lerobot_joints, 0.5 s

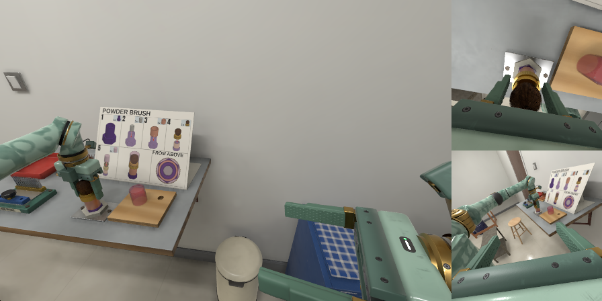R joints 55 32 -33 144 -122 69 -4, 342 13 1141, 12 97 -21, 98 -15 -14, 110. L joints 86 72 -74 64 -132 112 -35, 483 601 927, -2 1 -100, 16 -99 -1, 62. Torso joints 278. Base. Camera 177 30 1341, 83 29 -48, 33 -94 0
{"right_j1.pos": 54.9, "right_j2.pos": 31.6, "right_j3.pos": -33.1, "right_j4.pos": 143.8, "right_j5.pos": -121.8, "right_j6.pos": 68.8, "right_j7.pos": -3.9, "right_grip.pos": 100, "left_j1.pos": 85.8, "left_j2.pos": 71.6, "left_j3.pos": -73.7, "left_j4.pos": 64.1, "left_j5.pos": -132.4, "left_j6.pos": 111.7, "left_j7.pos": -35.4, "left_grip.pos": 57, "t1.pos": 278.3, "forward.pos": 0.0, "left.pos": 0.0, "turn_left.pos": 0.0}

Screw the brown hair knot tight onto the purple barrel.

{"right_j1.pos": 54.9, "right_j2.pos": 31.6, "right_j3.pos": -33.1, "right_j4.pos": 143.8, "right_j5.pos": -121.8, "right_j6.pos": 68.8, "right_j7.pos": -3.9, "right_grip.pos": 100, "left_j1.pos": 81.3, "left_j2.pos": 71.1, "left_j3.pos": -66.8, "left_j4.pos": 64.0, "left_j5.pos": -136.0, "left_j6.pos": 114.1, "left_j7.pos": 22.8, "left_grip.pos": 57, "t1.pos": 278.3, "forward.pos": 0.1, "left.pos": -0.1, "turn_left.pos": 0.0}
